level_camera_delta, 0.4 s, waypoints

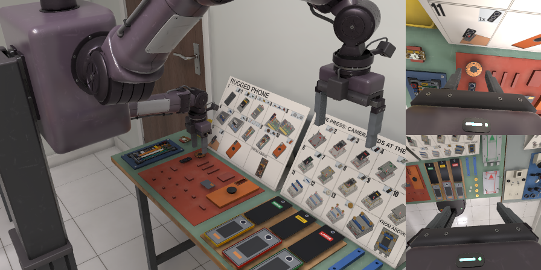R 254 386 722, 0 100 0, 57 0 -82, 110. L -58 796 1403, -1 100 0, 57 0 -82, 56. Base. Camera 838, -3 47 88, 100 6 0

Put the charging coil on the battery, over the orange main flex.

R500500500500500500500 L501521499501500499500 B500500500
